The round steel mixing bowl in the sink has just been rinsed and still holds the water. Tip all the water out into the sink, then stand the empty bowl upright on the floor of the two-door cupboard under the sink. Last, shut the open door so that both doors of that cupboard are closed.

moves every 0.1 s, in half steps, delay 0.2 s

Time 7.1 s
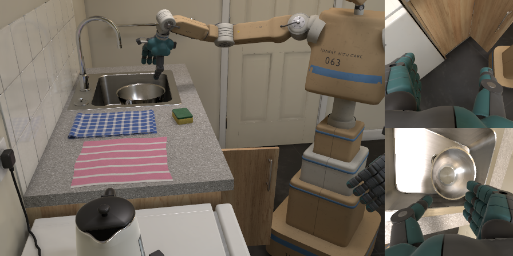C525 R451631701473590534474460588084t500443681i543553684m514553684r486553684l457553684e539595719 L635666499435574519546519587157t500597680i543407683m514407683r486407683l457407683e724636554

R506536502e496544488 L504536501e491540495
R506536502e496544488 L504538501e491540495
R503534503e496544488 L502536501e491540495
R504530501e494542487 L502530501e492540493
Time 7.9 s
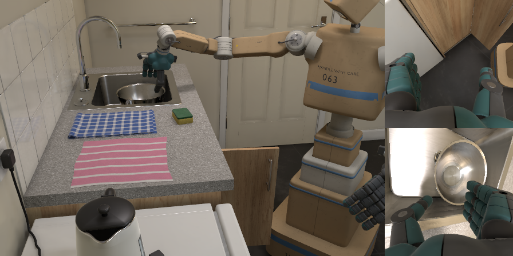C525 R451647701473590534474460588084t500443681i543553684m514553684r486553684l457553684e538611720 L635682499435574519546519587157t500597680i543407683m514407683r486407683l457407683e725654552

hold
hold
hold
R496502499t500505500i500494500m500494500r500494500l500494500
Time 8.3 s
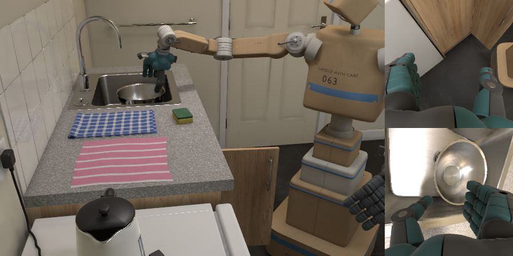C525 R451647701473590533475460588084t500443681i543553684m514553684r486553684l457553684e538612720 L635682499435574518546519587157t500597680i543407683m514407683r486407683l457407683e726654552

R487510495499498502500t500511500i500489500m500489500r500489500l500489500
R472522488499498504500t500512500i500488500m500488500r500488500l500488500
R463532484500498506500t500512500i500488500m500488500r500488500l500488500
R459540483500498506500t500512500i500488500m500488500r500488500l500488500
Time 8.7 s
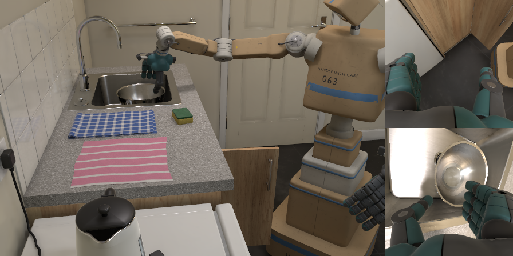C525 R449649701473590533474460588076t500446681i543549684m514549684r486549684l457549684e537613718 L635682499435574519546519587157t500597680i543407683m514407683r486407683l457407683e726655552

R465546485500498506500t500512500i500488500m500488500r500488500l500488500
R478550490t500513500i500494500m500494500r500494500l500494500 L504498501
R491554497t500506500i500495500m500495500r500495500l500495500
R500556500499500504500t500506500i500496500m500496500r500496500l500496500
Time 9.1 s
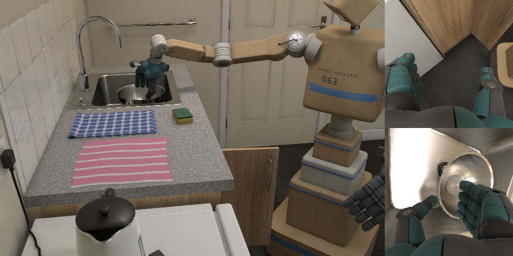C525 R440658697470590532474460588049t500459681i543534684m514534684r486534684l457534684e536616707 L635682499435574519546519587157t500597680i543407683m514407683r486407683l457407683e725655552

R504554501t500503499i500498500m500498500r500498500l500498500
R505548504t500510497i500496499m500496499r500496499l500496499
R502540505t500503499i500499500m500499500r500499500l500499500
R502532507t500508498i500496499m500496499r500496499l500496499
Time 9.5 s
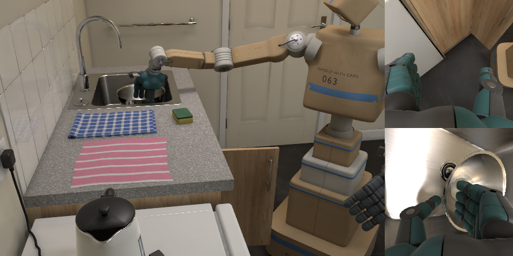C525 R438671696469590532475460588036t500467681i543529684m514529684r486529684l457529684e537622705 L635682499435574519546519587157t500597680i543407683m514407683r486407683l457407683e726655552

R504526506t500499501i500500501m500500501r500500501l500500501
R504516506
R505508504i500501500m500501500r500501500l500501500
hold
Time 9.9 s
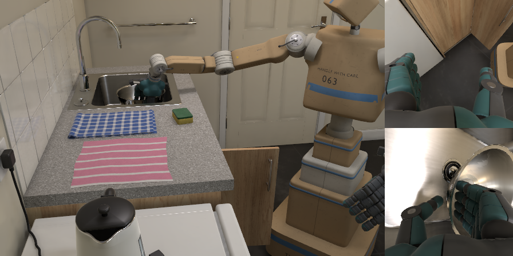C525 R438679697468589532475460588028t500472679i543526683m514526683r486526683l457526683e537625705 L635682499435574519546519587157t500597680i543407683m514407683r486407683l457407683e726655552

hold
hold
hold
Rt500505500i500496500m500496500r500496500l500496500
hold
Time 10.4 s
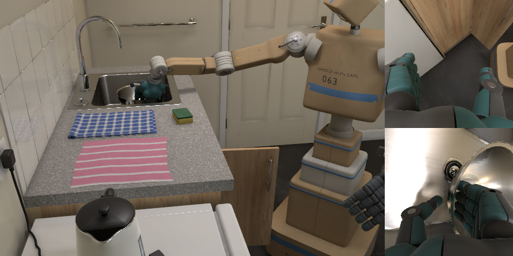C525 R438681698468589532475460588031t500470680i543527683m514527683r486527683l457527683e538626705 L635682499435574519546519587157t500597680i543407683m514407683r486407683l457407683e726655552

Ri500496500m500496500r500496500l500496500
Rt500505500i500496500m500496500r500496500l500496500
Rt500505500i500496500m500496500r500496500l500496500
Rt500505500i500496500m500496500r500496500l500496500
Rt500505500i500496500m500496500r500496500l500496500
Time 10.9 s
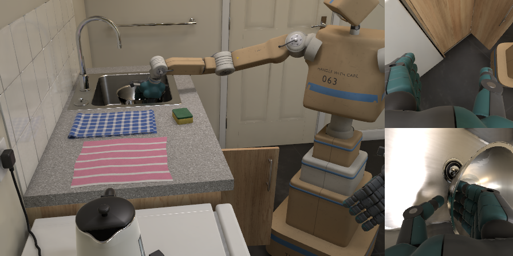C525 R438681698468589532475460588022t500475680i543522683m514522683r486522683l457522683e538626705 L635682499435574519546519587157t500597680i543407683m514407683r486407683l457407683e726655552

Rt500505500i500499500m500496500r500496500l500501500
Rt500505500i500501500m500495500r500495500
Rt500505500m500495500r500495500
Rt500505500
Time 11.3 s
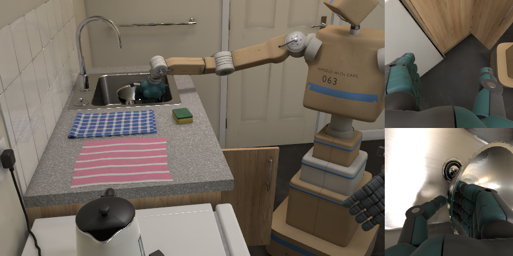C525 R438681698468589532475460588014t500479680i543519683m514519683r486519683l457519683e538626705 L635682499435574519546519587157t500597680i543407683m514407683r486407683l457407683e726655552

Rt500505500
Rt500499500
Rt500499500
Rm500494500r500494500
Rt500506498i500498499m500497499r500497499l500498499
Rt500514494i500495498m500494498r500494498l500495498
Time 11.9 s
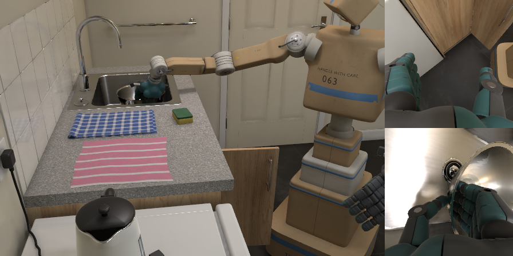C525 R438681698468589532475460588010t500483681i543519684m514519684r486519684l457519684e538626705 L635682499435574519546519587157t500597680i543407683m514407683r486407683l457407683e726655552

Rt500521491i500491497m500491497r500491497l500491497
Rt500521490i500490497m500490497r500490497l500490497
hold
hold
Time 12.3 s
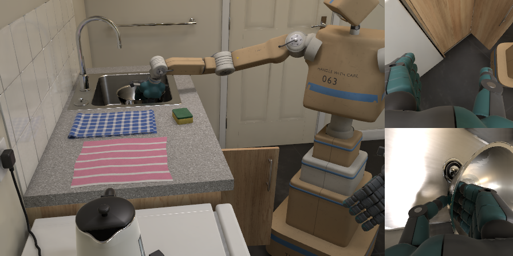C525 R438681698468589532475460588006t500486680i543518683m514518683r486518683l457518684e538626705 L635682499435574519546519587157t500597680i543407683m514407683r486407683l457407683e726655552

Ri500491496l500491496
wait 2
R506494502
hold
R506492502
R506490502
R504484501
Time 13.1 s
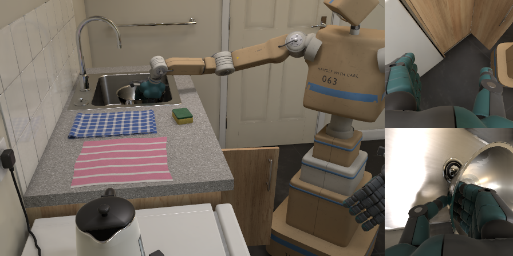C525 R438681698468589532474460588005t500486680i543517683m514517683r486517683l457517684e538626705 L635682499435574519546519587157t500597680i543407683m514407683r486407683l457407683e726655552

R506474502
R506464500
R506456502
R504450501
